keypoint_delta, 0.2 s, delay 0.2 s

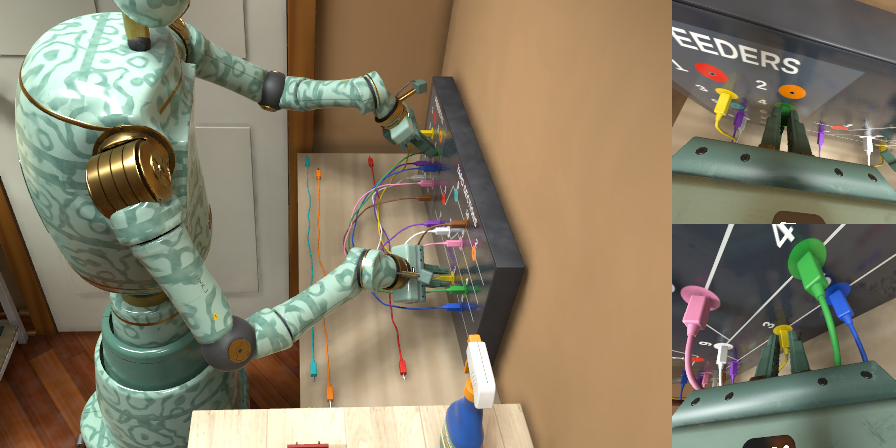R 258 950 931, 80 46 38, 4 59 -81, 14. L 247 830 1218, 72 69 5, 7 1 -100, 11. Base. Camera 1026, 3 66 75, 100 -4 0

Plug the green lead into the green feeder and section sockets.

R502501500500509488499492512 L502501500499501510500501489 B500500500
